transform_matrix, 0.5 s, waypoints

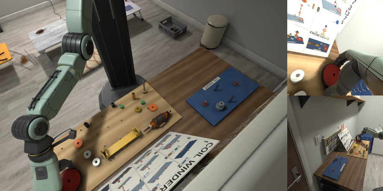R 786 -258 33, 0 0 -100, 99 -14 0, 84, tips 19 3 149, 31 107 150, 8 107 150, -13 49 75. Base. Camera 902 35 673, -54 9 -84, 23 97 -5
matrix: 0.140 0.990 -0.004 0.786 0.990 -0.140 0.004 -0.258 0.003 -0.004 -1.000 0.033; gripper: 0.084; thumb: 0.019 0.003 0.149; index: 0.031 0.107 0.150; middle: 0.008 0.107 0.150; ring: -0.013 0.049 0.075
base: 0.000 0.000 0.000

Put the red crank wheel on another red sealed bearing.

matrix: 0.140 0.990 -0.002 0.761 0.990 -0.140 0.003 -0.206 0.003 -0.003 -1.000 0.088; gripper: 0.070; thumb: 0.020 0.030 0.148; index: 0.030 0.091 0.150; middle: 0.008 0.093 0.148; ring: -0.013 0.050 0.069
